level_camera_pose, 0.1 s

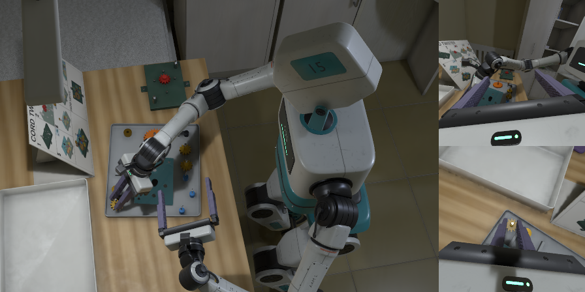R -232 1779 802, -46 86 -24, -45 0 89, 26. L -19 1555 741, -12 10 99, 93 -33 15, 128. Base. Camera 1814, 4 87 49, 100 -5 0
R442945450454586476455500589026 L495889435488510599593467515128 B500500500

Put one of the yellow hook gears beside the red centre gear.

R442945451454586476455500589000
